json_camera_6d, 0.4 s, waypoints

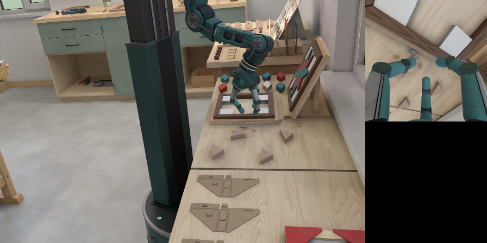R 250 -48 1338, 22 88 42, 97 -14 -21, 44, tips 0 -30 152, 26 15 152, -26 15 152. Base. Camera 635, -11 -90 -43
{"arm": {"position": [0.250, -0.048, 1.338], "rotation": [0.130, -0.450, 0.883, 0.967, -0.139, -0.214], "gripper": 0.044, "thumb": [0.000, -0.030, 0.152], "index": [0.026, 0.015, 0.152], "middle": [-0.026, 0.015, 0.152]}, "base": [0.000, 0.000, 0.000]}

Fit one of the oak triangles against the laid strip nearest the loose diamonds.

{"arm": {"position": [0.205, 0.000, 1.286], "rotation": [0.492, -0.429, 0.758, 0.862, 0.121, -0.492], "gripper": 0.037, "thumb": [0.000, -0.028, 0.152], "index": [0.024, 0.014, 0.152], "middle": [-0.024, 0.014, 0.152]}, "base": [0.000, 0.000, 0.000]}
